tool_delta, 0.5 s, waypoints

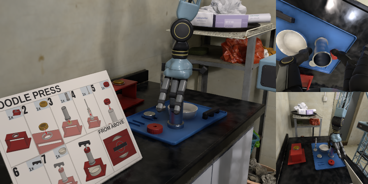R 152 440 1268, -2 100 -3, -34 -3 -94, 63, tips 0 -44 176, 30 125 157, 0 42 178, -30 125 157. Camera 537, 0 30 95, 100 -1 0

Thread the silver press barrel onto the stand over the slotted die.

R500500501500500500490t500507500i500500500m500493500r500500500
